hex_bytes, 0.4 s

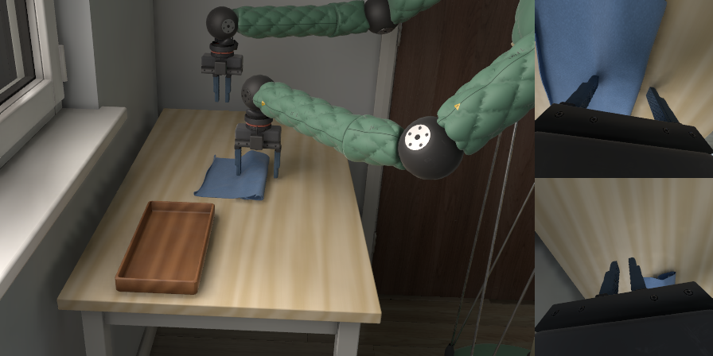R -111 545 1695, 0 100 0, 100 0 -7, 18. L -5 660 1447, 0 100 0, 100 0 -10, 85. Base. Camera 677, 1 42 91, 100 -3 0

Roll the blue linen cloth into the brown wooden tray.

800800800800800800D5C7F880680B7FA7FD80197E800800800
